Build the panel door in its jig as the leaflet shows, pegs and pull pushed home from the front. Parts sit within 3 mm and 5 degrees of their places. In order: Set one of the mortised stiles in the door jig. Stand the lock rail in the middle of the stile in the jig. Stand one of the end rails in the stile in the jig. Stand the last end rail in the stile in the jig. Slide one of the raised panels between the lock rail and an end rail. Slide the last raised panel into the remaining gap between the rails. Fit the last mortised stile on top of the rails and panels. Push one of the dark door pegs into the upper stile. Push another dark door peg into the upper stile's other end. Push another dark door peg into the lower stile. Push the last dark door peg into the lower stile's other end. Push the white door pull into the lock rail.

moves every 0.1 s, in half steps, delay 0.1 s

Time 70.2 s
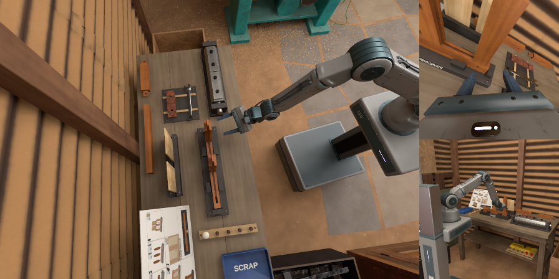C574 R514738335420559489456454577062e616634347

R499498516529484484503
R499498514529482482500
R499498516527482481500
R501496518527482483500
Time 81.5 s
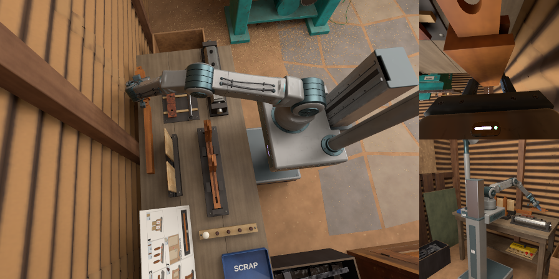C574 R413749397480571568404500471045e497658343

R499502506
hold
hold
hold
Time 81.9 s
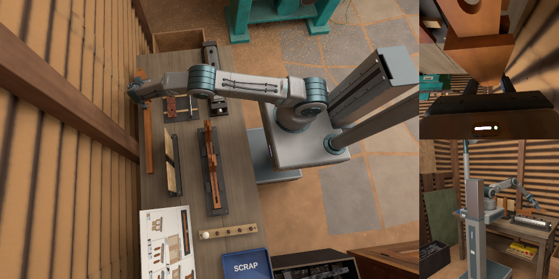C574 R414749399481571568404501472045e496658344

hold
R500500500
hold
hold
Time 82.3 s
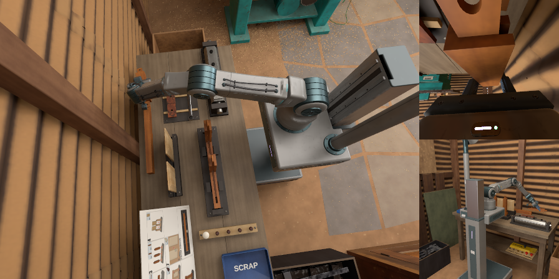C574 R414749399480571568404500472045e496658344

hold
R527482491488506503500
R555462483477510508500
R576442475469514511500
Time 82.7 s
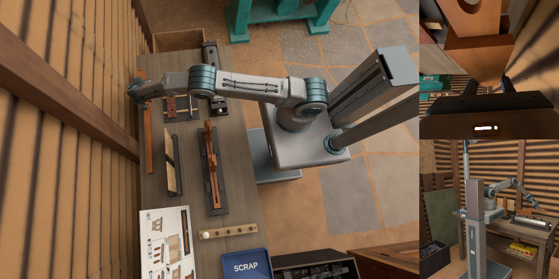C574 R417747398481574565403498474045e499649344

R586440472467518511500
R589436469467520513500
R591432467469520513500
R589430463471520513500
